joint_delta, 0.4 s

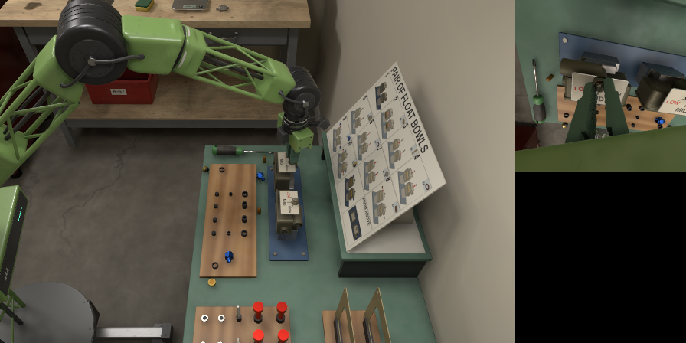R joints -3 44 75 0 60 169, 999 41 1021, 0 0 -100, 24 -97 1, 13. Torso joints 610. Base. Camera 740 -722 1866, 14 65 -75, 98 -20 1

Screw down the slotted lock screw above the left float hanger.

R500499501500498500515 B500500500
